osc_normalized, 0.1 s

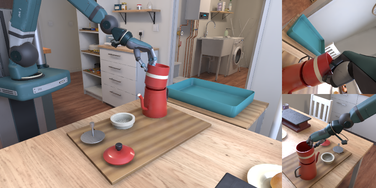R 601 155 978, 37 -18 -91, 77 60 20, 0, tips 15 39 124, 22 53 125, 5 56 126. Camera 888 -608 1162, -36 87 -35, 92 39 2

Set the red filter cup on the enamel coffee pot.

[0.005, 0.003, -0.019, 0.000, 0.000, 0.000, 1.00, 0.000, 0.000, 0.000, 0.000, 0.000, 0.000, 0.000, 0.000, 0.000]
